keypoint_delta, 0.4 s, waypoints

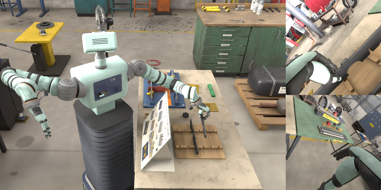R -450 796 875, 0 100 0, 58 0 -81, 81, tips 13 -10 103, 18 89 104, 3 90 105. L 378 1004 1204, -1 100 -1, -100 -1 9, 0, tips 13 -31 105, 18 -43 104, 3 -43 103. Base. Camera 1151, 0 57 82, 100 0 0

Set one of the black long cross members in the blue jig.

R500500502500500499500499499t500500500i500500500m500500500 L500492665495499492494500506t503471486i498516492m501510494 B500500500
